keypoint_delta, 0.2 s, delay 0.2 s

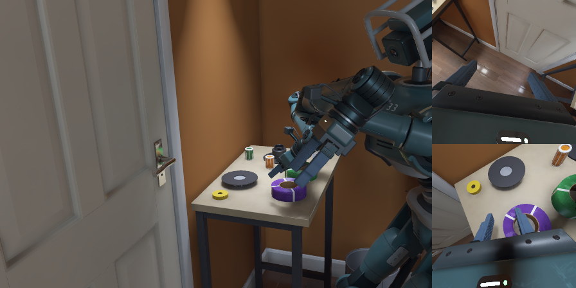R 173 620 1485, -52 70 48, 68 0 73, 46. L 139 348 828, -66 74 -6, 7 14 99, 110. Base. Camera 719, -2 32 95, 100 6 0

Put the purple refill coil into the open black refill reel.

R484520489530505544555504514 L500500500 B500500500
